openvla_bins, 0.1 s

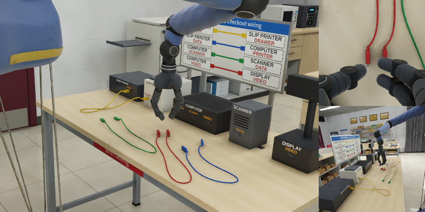R 29 33 1637, -4 95 31, -99 0 -12, 17, tips 0 -20 177, 15 19 178, -15 19 178. Base. Camera 1426, 4 -95 -31

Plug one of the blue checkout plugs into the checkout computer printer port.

120 131 133 128 126 127 28 128 128 128 128 128 128 128 128 128 128 128 128
